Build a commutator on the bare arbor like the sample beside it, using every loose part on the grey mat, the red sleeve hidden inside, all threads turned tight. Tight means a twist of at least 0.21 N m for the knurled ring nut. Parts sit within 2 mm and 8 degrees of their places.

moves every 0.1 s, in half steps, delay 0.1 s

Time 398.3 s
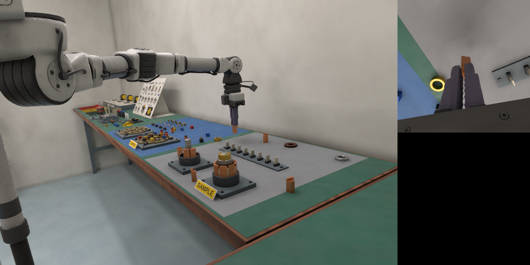C513 R531557516500600501533500406005e454492468

R430426414498430500500
R429440412498424502500
R429450412496422501500
R431460412496422499500
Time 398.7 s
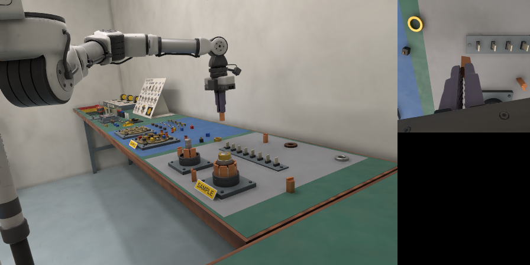C513 R516541499501600501574500432005e431476470

R431466410498422500500e415472488
R428476407498422502500e414506494
R426486407498422500500e415506488
R422502404498424500500e416502483
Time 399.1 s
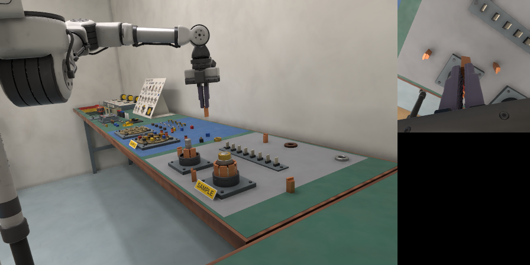C513 R501534480501600501599499483005e412469468

R422516402498428500500e422512484
R431546412498436500500e435520486
R444572429498446502500e455516490
R466580455498464502500e476524500
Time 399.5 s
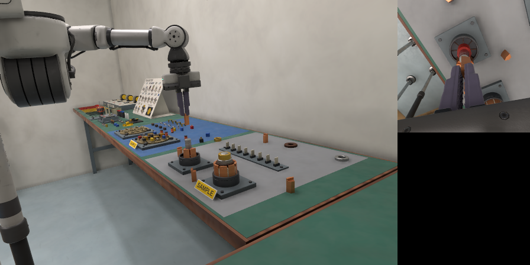C513 R485537460501600501594498534005e395471464

R484572479500482500500e495524505
R495558493e501524508
R498542498500498500500
R500532500
